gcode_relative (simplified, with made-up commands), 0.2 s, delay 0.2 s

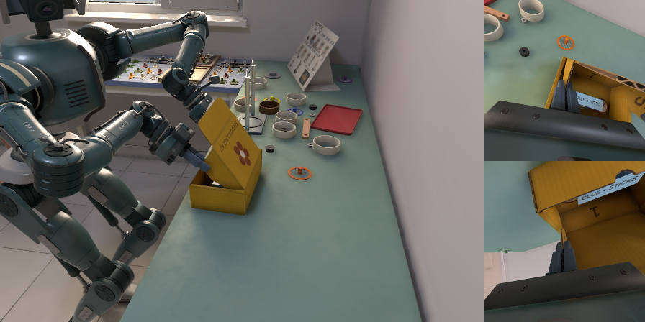R 491 -104 891, 81 -3 -58, 9 99 7, 2. L 495 93 895, 70 3 -71, 11 -99 7, 2. Base. Camera 773 -913 1415, -19 84 -51, 98 22 0

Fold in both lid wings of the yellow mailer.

T1 G91 G1 X0.0 Y0.0 Z0.0 A0.0 B0.0 C0.0 S2.8
T2 G91 G1 X0.0 Y0.0 Z0.0 A0.0 B0.0 C0.0 S24.0
